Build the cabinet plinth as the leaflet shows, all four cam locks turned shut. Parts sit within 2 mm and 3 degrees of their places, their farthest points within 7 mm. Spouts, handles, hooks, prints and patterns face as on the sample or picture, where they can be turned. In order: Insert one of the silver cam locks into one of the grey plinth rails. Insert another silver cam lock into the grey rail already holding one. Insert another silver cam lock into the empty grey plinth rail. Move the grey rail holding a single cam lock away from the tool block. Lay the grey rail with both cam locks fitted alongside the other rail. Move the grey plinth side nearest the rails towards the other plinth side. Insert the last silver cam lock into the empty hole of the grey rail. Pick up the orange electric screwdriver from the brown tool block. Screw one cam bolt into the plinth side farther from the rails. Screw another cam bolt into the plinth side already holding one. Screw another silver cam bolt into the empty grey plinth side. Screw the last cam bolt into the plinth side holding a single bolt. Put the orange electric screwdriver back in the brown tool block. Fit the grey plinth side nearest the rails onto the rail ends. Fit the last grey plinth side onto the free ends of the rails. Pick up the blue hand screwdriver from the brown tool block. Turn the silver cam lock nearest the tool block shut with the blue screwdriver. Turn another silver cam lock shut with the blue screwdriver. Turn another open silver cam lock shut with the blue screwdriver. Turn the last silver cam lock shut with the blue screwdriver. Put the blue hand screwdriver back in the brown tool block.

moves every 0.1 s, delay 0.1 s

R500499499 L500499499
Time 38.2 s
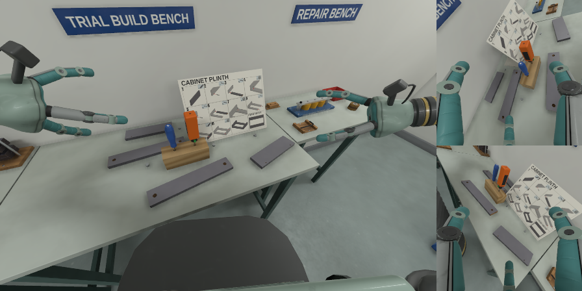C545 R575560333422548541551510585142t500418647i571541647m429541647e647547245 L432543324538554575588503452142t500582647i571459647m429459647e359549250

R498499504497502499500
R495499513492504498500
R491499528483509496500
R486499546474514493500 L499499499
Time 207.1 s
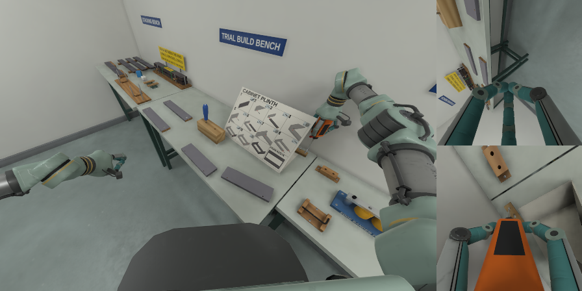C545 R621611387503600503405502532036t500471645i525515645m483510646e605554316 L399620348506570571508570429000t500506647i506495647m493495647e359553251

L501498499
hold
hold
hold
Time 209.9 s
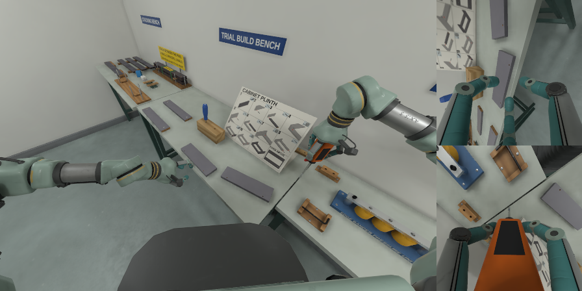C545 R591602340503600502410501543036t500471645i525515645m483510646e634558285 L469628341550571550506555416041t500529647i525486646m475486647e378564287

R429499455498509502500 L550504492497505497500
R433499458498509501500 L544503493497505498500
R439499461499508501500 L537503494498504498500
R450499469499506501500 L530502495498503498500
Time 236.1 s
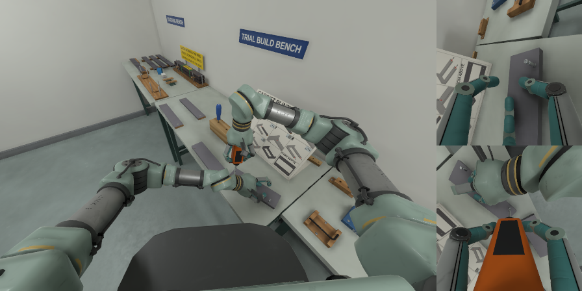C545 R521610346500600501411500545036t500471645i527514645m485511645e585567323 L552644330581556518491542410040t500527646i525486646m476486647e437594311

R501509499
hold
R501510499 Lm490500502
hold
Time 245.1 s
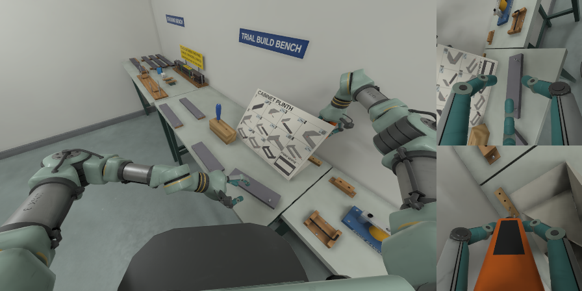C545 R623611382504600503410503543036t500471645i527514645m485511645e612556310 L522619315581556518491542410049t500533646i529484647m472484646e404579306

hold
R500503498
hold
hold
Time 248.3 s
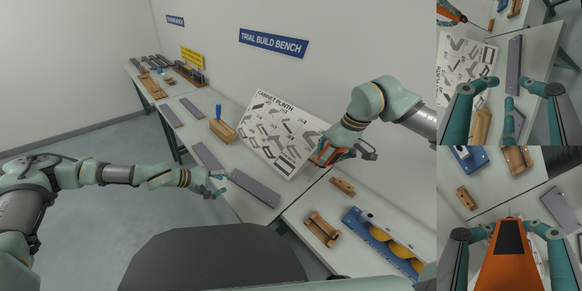C545 R595599334503600502407502536036t500471645i527514645m485511645e638555278 L507622323580554524494548412040t500528647i524486647m475486647e391575298

R419489477499494501500
R419489477499494501500
R419490478499494501500
R419490478499494501500
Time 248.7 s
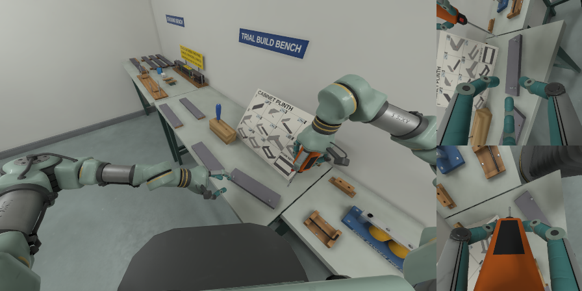C545 R570597327503600502404502529036t500471645i527514645m485511645e630556292 L507622323580554524494548412040t500528647i524486647m475486647e392575298

R420490478499494501500
R420489477500493501500
R420489477500493501500
R421489477500493501500
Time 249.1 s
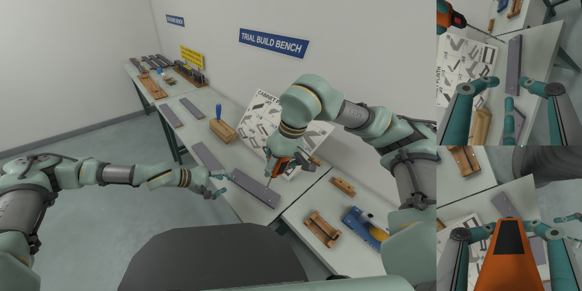C545 R542594319502600502402502522036t500471645i527514645m485511645e606557314 L507622323580554524494548412040t500528647i524486647m475486647e392575298

R425490478499494501500
R432491480499495501500
R446493484499496501500
R461494488500497501500
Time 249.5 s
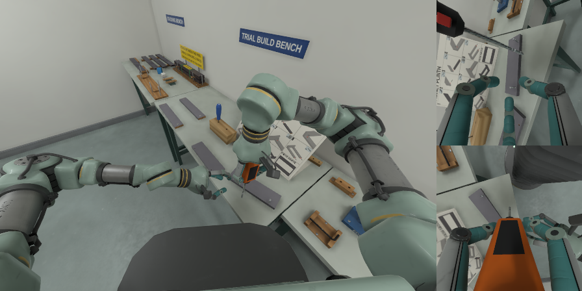C545 R521592314501600501401501516036t500471645i527514645m485511645e588557323 L507622323581554524494548412040t500528647i524486647m475486647e392575298

R477496492
hold
hold
hold
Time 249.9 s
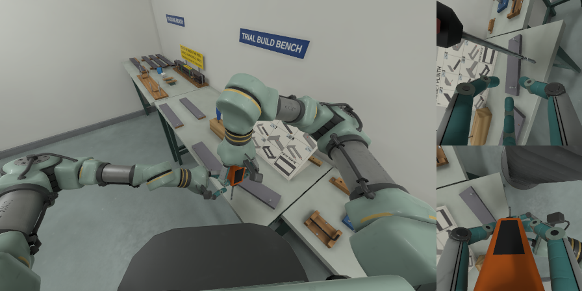C545 R513591312501600501401501514036t500471645i527514645m485511645e576557327 L507622323581554524494548412040t500528647i524486647m475486647e392575298

hold
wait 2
R502498500 L501499498
R503498500 L502499498
hold
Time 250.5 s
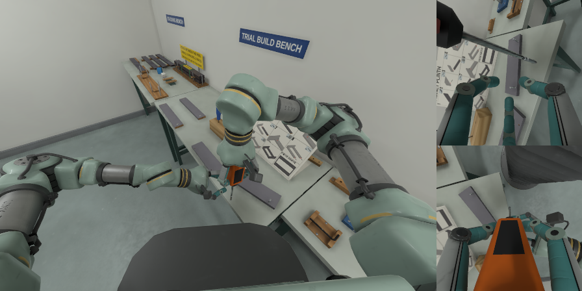C545 R513591312501600501401500514036t500471645i527514645m485511645e576557327 L507622323581554524494548412040t500528647i524486647m475486647e392575298

hold
R501498499 L501499499
hold
hold
B502503498
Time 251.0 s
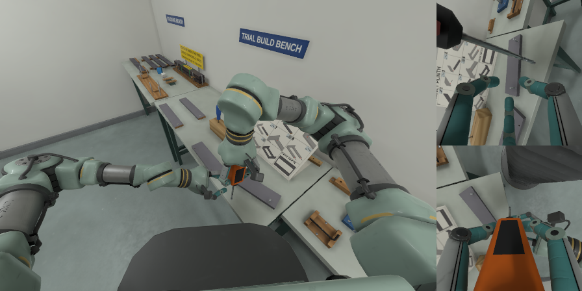C545 R514591312501600501401500514036t500471645i527514645m485511645e577557327 L508622323581554524494548412040t500528647i524486647m475486647e392575298

B508511492
B518523482
B527535473
B534542468
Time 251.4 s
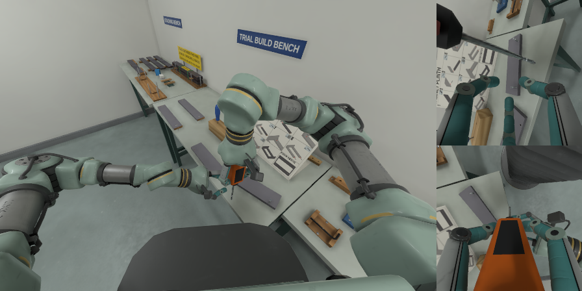C545 R513591313500600502401500514036t500471645i527514645m485511645e574557329 L507622324580555524494548413040t500528647i524486647m475486647e390575300

B536545466
B534543467
B528536472
B520525480
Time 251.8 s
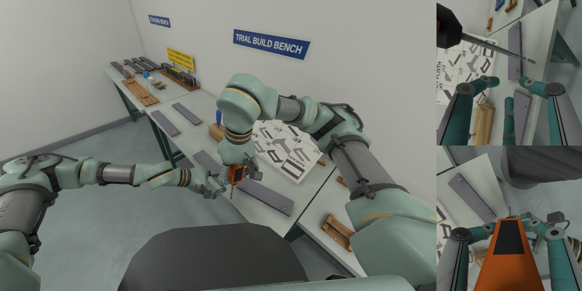C545 R514591312501600501401501514036t500471645i527514645m485511645e579557326 L508622323581554524494548412040t500528647i524486647m475486647e394575297

L507497494501500501500 B510512490
B506506494
B513509490
B525518481
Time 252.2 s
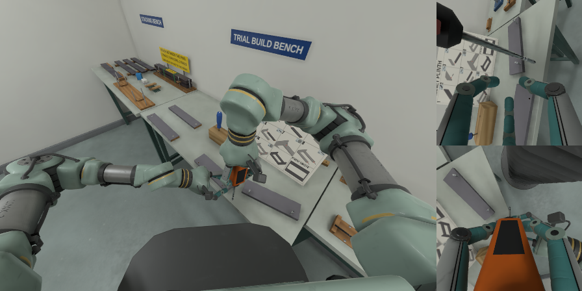C545 R515591311501600501401500514036t500471645i527514645m485511645e579557325 L509622322581554524494548413040t500528647i524486647m475486647e394576298

B536526474
B542531470
B544532468
B541529470
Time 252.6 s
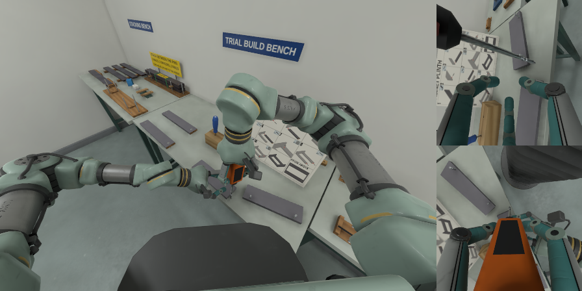C545 R513591313501600501401501514036t500471645i527514645m485511645e576557328 L507622324580554524494548412040t500528647i524486647m475486647e391575302

B534524474
B524517481
B512508490
hold
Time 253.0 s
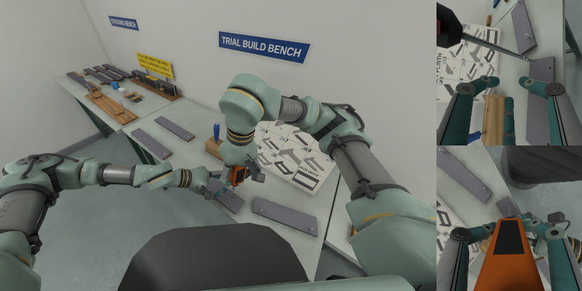C546 R515591311501600501401501514036t500471645i527514645m485511645e579557325 L508622322581554524494548412040t500528647i524486647m475486647e394575297

hold
L501499497
hold
hold
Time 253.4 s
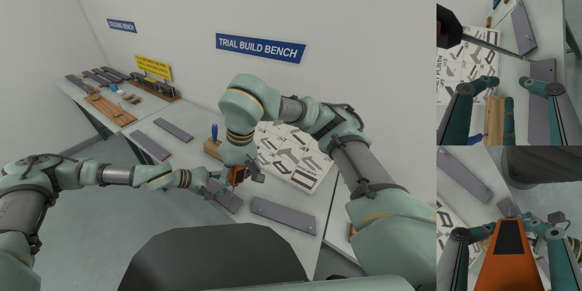C545 R514591312500600502401500514036t500471645i527514645m485511645e576557327 L507621323580554524494548413040t500528647i524486647m475486647e392576299

hold
hold
hold
hold
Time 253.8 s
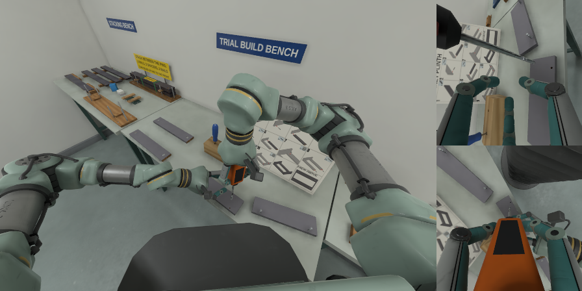C545 R514591312501600501401501514036t500471645i527514645m485511645e577557326 L508622323580554524494548413040t500528647i524486647m475486647e393575298

hold
hold
hold
L500502501498498500500
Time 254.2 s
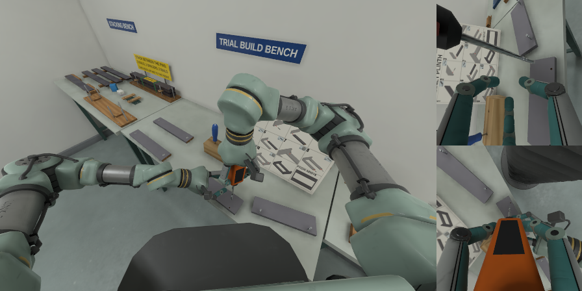C545 R514591312501600501401500514036t500471645i527514645m485511645e577557327 L507622323580554524494548413040t500528647i524486647m475486647e392575298

L500506502495496500500
R500502498 L503513502493496501500
R498507499 L507519501493497502500
R498513499 L507525500
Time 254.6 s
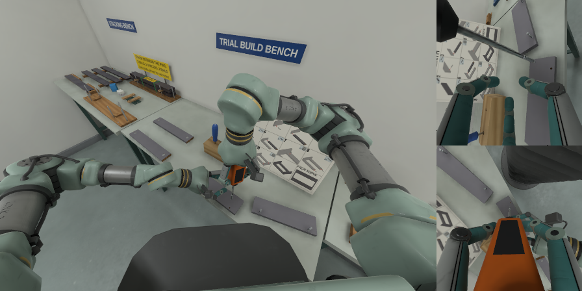C545 R514591312501600501401500514036t500471645i527514645m485511645e577557326 L507624324580555524496545411040t500528647i524486647m475486647e393576298

R498517500 L505529500
R500519499 L502528499
R500521499 L501524498
R500520498 L500516498
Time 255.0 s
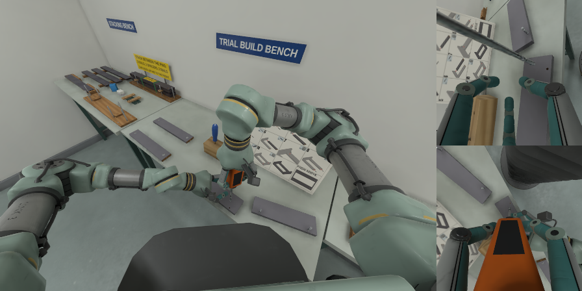C545 R513597312501600501401501514036t500471645i527514645m485511645e577561326 L509632324578558523497541409040t500528647i524486647m475486647e396582298

R500518498
R500512498
hold
hold
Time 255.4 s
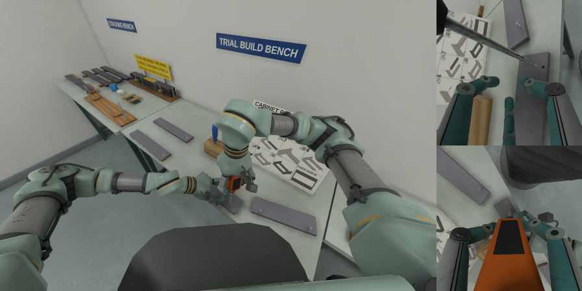C545 R513603312501600501401500514036t500471645i527514645m485511645e577566325 L509637324579558523497541409040t500528647i524486647m475486647e396585297

R501498499
hold
hold
hold
R501500498499500500500 L501505499
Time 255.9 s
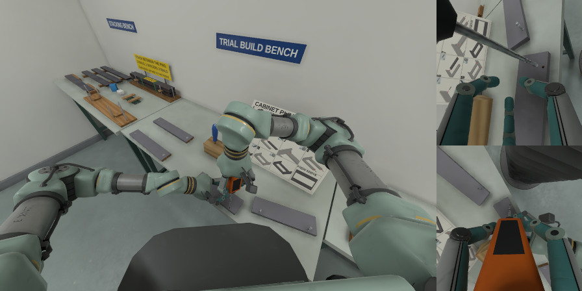C545 R513604312501600501401500514036t500471645i527514645m485511645e578566325 L509637324578558523497541409040t500528647i524486647m475486647e396585297

R501503497 L501511499
R501504497 L501517499
R500504497 L501518499500500501500e504516495
R500502498 L501516499e504515495
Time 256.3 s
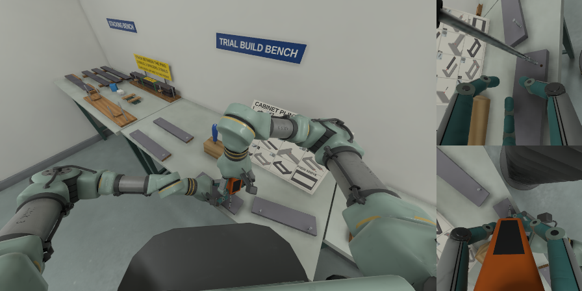C545 R513605312501600500401501514036t500471645i527514645m485511645e578567325 L509641324578558523497541409040t500528647i524486647m475486647e397586297

R500502498 L501512498e503512496
R500501499 L500510498e503507498
R500502499 L500509498e503504499
R501501499 L500508499t500502500
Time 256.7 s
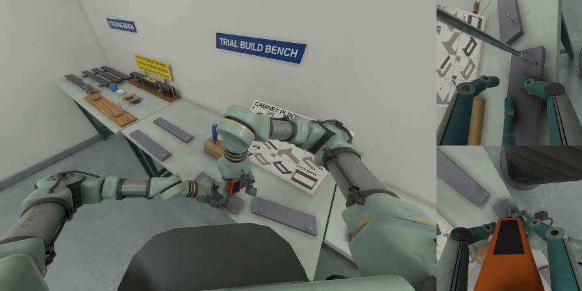C545 R513606312501600500401501514036t500471645i527514645m485511645e578568325 L509644324578558523496541409039t500526646i524486647m476485647e398591295

Lm500502500
Lt500505501
Lm498503500
L499506501500499501500t500506502
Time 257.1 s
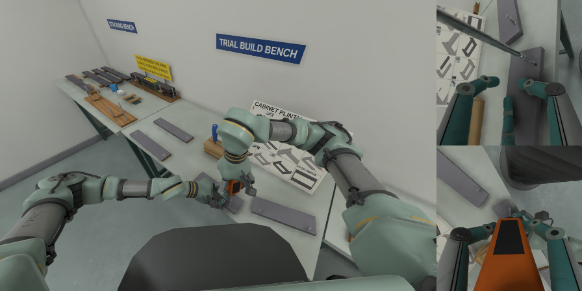C545 R513607312501600500401501514036t500471645i527514645m485511645e578569325 L510645324579557523496541409037t500525645i524486647m478485646e398591296

Lt500507503m497503500
L499506500t500507503m496503500
Lt500508503
R500499500t500532483i461475471m536482468 Lt500508503
R500500500 Lt500509503m495502501
R500501500
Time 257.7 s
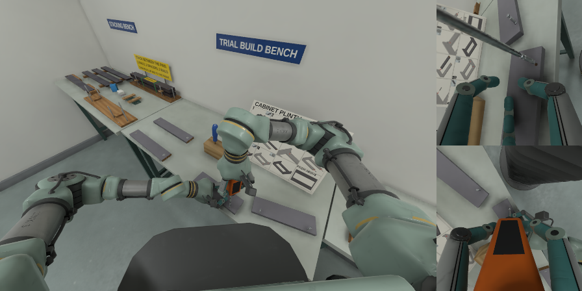C545 R513607312501600500401501514036t500471645i527514645m485511645e578569325 L510645325579557523497541409037t500525645i524486647m478486646e398591296

R500501500 Lt500510503
R500501500 Lm494501501
R500501500 Lt500511504
R501501499
